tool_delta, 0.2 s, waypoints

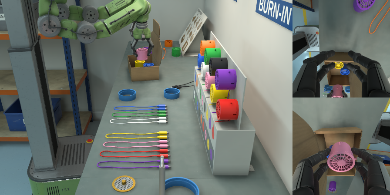R -32 463 1548, -2 99 17, -99 0 -13, 49, tips 18 -33 146, 18 32 146, -18 30 146, -18 -31 146. L -55 439 1817, 2 98 -18, 99 0 14, 32, tips 18 24 146, 18 -24 146, -18 -23 146, -18 23 146. Base. Camera 608, -1 43 90, 100 2 0

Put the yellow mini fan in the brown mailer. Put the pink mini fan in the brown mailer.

R500499500500499500485t500511498i501483496m501487497r501514497 L515541484500501500502t500501500i500498501m500498500r500502500 B500500500
